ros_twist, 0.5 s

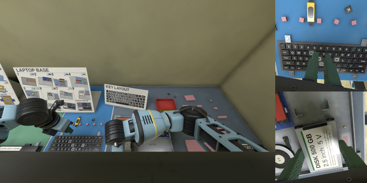R 272 82 25, 0 0 -100, -100 -1 0, 69. L 319 352 93, 0 1 -100, -18 -98 -1, 12. Base. Head 0 50. Camera 171 0 586, 64 0 -77, 0 -100 0

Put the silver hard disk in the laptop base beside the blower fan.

right_twist: {linear: {x: 0.003, y: -0.001, z: -0.017}, angular: {x: 0.00, y: 0.00, z: -0.02}}
right_gripper: {position: 0.060}
left_twist: {linear: {x: 0.000, y: 0.000, z: 0.000}, angular: {x: 0.00, y: 0.00, z: 0.00}}
left_gripper: {position: 0.012}
cmd_vel: {linear: {x: 0.000, y: 0.000}, angular: {z: 0.000}}
head: {pan: 0.00, tilt: 0.00}
